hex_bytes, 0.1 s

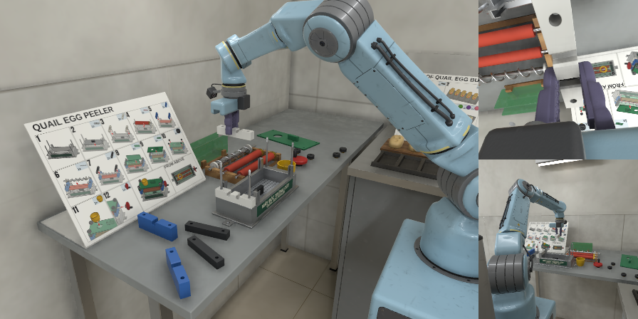R -16 279 911, -1 100 0, -55 0 -84, 19. Base. Camera 474, 0 38 93, 100 0 0

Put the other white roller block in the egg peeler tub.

82070681E7FF801812FF4800800800
